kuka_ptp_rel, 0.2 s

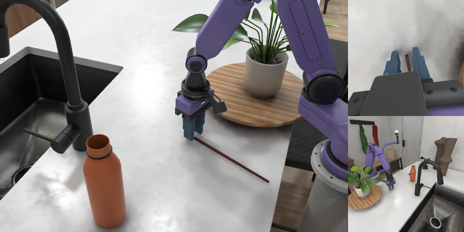R joints 43 -56 23 129 0 28 35, 379 -22 23, 0 0 -100, -36 -93 0, 26. Camera 156 701 680, 28 -73 -63, -93 -36 0

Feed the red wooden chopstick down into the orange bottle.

PTP_REL {A1 -0.14, A2 0.10, A3 1.41, A4 0.08, A5 0.00, A6 -1.45, A7 0.20}
